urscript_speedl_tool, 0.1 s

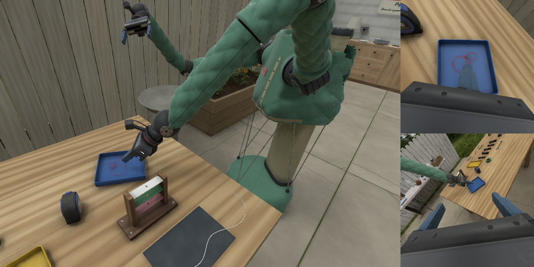R -275 174 999, 10 41 -91, -96 28 2, 110. L -223 483 543, -69 72 -1, -2 0 100, 0. Camera 534, 4 55 83, 100 -7 0

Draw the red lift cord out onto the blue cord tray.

speedl(in_tool([0.001, 0.000, 0.001, 0.00, 0.00, 0.00]), a=5) # right
rq_move(0) # right
speedl(in_tool([-0.056, 0.000, 0.003, 0.00, -0.02, -0.02]), a=5) # left
rq_move(255) # left
